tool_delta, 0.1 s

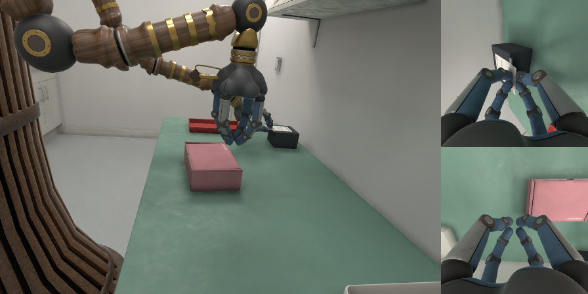R 53 213 640, -1 100 0, 55 0 83, 16, tips 0 -18 179, 18 0 179, 0 18 179, -18 0 179. L 244 325 1162, 82 57 9, -32 58 -75, 11, tips 0 13 179, 17 -2 178, 1 -18 178, -13 0 178. Base. Camera 1266, 3 36 93, 100 -9 0

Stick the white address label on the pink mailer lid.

R500500500500500500499t500500500i500500500m500500500r500500500 L500499500500500500489t500494497i491502495m499510495r510500495 B500500500
